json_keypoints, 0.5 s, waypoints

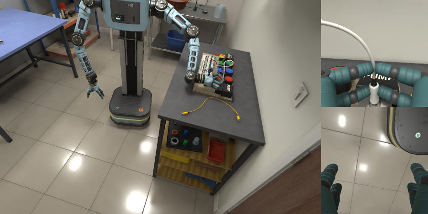R 203 -292 448, 0 0 -100, 0 100 0, 112, tips 19 -66 131, 19 66 131, -19 66 131, -19 -66 131. L 483 681 949, 7 100 0, 100 -7 -2, 0, tips 19 7 109, 19 -8 109, -19 -12 108, -19 11 108. Base. Camera 1396 249 1612, -70 4 -72, -4 99 9
{"right": {"points": [203.1, -291.6, 568.5, 202.9, -357.5, 448.5, 202.9, -225.8, 448.5], "thumb": [18.6, -65.9, 131.1], "index": [18.6, 65.7, 131.2], "middle": [-18.6, 65.7, 131.2], "ring": [-18.6, -65.7, 131.2]}, "left": {"points": [474.5, 561.0, 949.0, 493.4, 679.9, 949.1, 473.5, 681.4, 949.4], "thumb": [18.6, 7.3, 109.2], "index": [18.6, -8.0, 108.6], "middle": [-18.6, -11.8, 108.4], "ring": [-18.6, 10.9, 107.9]}, "base": [0.0, 0.0, 0.000]}

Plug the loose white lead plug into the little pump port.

{"right": {"points": [203.2, -291.5, 568.5, 203.0, -357.4, 448.5, 203.0, -225.7, 448.5], "thumb": [18.6, -65.8, 131.2]}, "left": {"points": [474.5, 559.8, 932.5, 493.8, 678.7, 932.4, 473.3, 680.3, 932.8], "thumb": [18.6, -6.0, 96.3], "index": [18.6, 10.8, 90.9], "middle": [-18.6, 6.3, 91.7], "ring": [-18.6, -6.8, 91.3]}, "base": [0.1, -0.1, 0.000]}
